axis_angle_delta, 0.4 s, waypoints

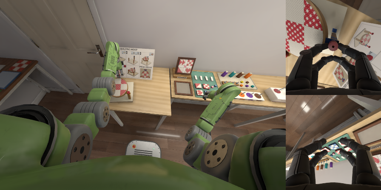R 513 -488 993, 33 -22 -92, 56 83 0, 34, tips 18 -25 146, 18 25 146, -18 25 147, -18 -25 146. L 677 269 1019, 0 0 -100, 94 33 0, 19, tips 19 16 146, 18 -18 146, -18 -5 142, -18 5 141. Base. Camera 102 6 1663, 51 5 -86, 10 -99 0

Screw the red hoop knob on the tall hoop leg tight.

right position: 0.0 0.0 0.0; gripper: 3.5; thumb: 0.0 0.0 0.0; index: 0.0 0.1 0.0; middle: 0.0 -0.2 -0.1; ring: 0.0 0.2 -0.1
left position: -1.4 0.1 0.0; rotation: 0.00 -0.01 -1.00 47.1; gripper: 0.3; thumb: -0.1 -1.7 -0.7; index: 0.0 2.4 -1.0; middle: 0.0 1.1 -0.5; ring: 0.0 -1.1 -0.5
base: 0.0 0.0 0.0
